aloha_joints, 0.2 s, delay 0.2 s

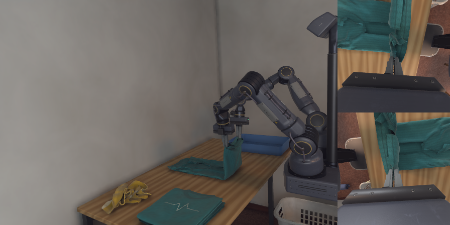R joints -2 34 17 93 -22 59 -60, 480 -91 978, 0 18 -98, 100 0 0, 4. L joints 4 34 24 94 -27 60 -58, 480 102 978, 1 -17 -98, -100 0 -1, 2. Torso joints 515. Base. Camera -158 1445 1404, 60 -79 -15, -80 -60 -8
[0.063, 0.593, 0.425, 1.645, -0.470, 1.046, -1.016, 0.02, -0.043, 0.591, 0.304, 1.630, -0.384, 1.029, -1.054, 0.03, 0.515, 0.000, 0.000, 0.000]

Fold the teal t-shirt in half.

[0.063, 0.596, 0.425, 1.642, -0.470, 1.047, -1.017, 0.00, -0.043, 0.594, 0.303, 1.625, -0.384, 1.032, -1.055, 0.01, 0.515, 0.075, 0.000, 0.000]
